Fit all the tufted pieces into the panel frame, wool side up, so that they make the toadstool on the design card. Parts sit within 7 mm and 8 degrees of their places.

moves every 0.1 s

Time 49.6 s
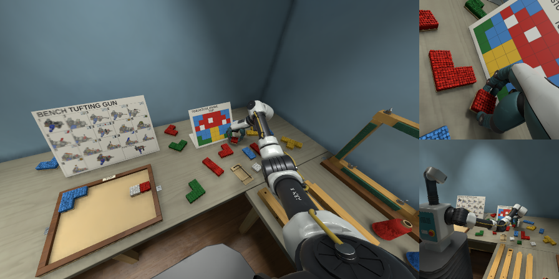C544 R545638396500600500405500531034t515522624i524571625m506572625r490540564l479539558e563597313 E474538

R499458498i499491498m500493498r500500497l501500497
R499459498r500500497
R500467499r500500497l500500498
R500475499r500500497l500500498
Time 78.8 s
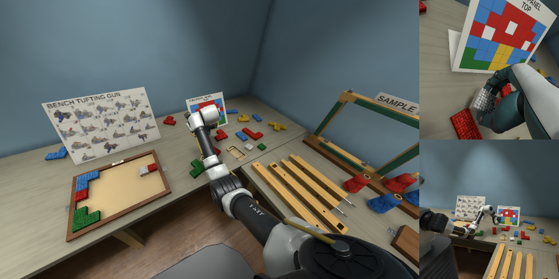C544 R504632398500600500507500600034t515522624i523571625m506571625r490543556l478542550e526612302 E474538

B474537580
B473537580
B474537579
B475535576
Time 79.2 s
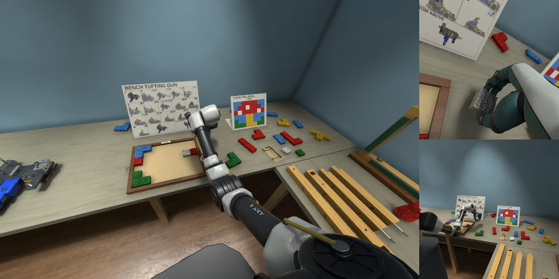C544 R505632398500600500507500600034t515522624i523571625m506571625r490543556l478542550e526612302 E474538

B476533572
B478531567
B480529563
B482526557
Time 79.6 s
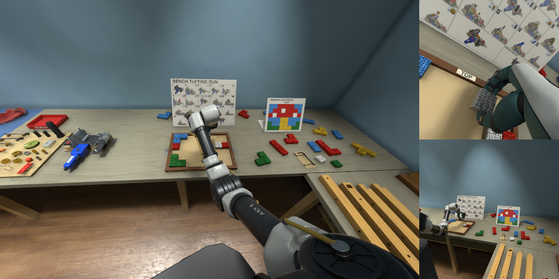C544 R505632398500600500507500600034t515522624i523571625m506571625r490543556l478542550e525612302 E474538

B484523549
B487520540
B490516532
B493511523
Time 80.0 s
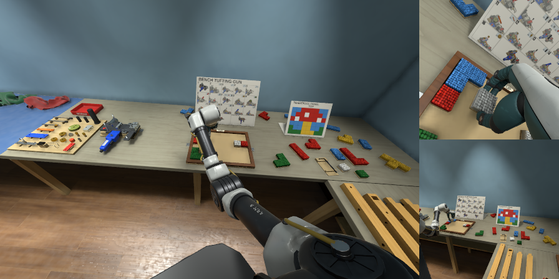C544 R505632398500600500507500600034t515522624i523571625m506571625r490543556l478542550e523612302 E474538

B495506514
B498502506
hold
hold
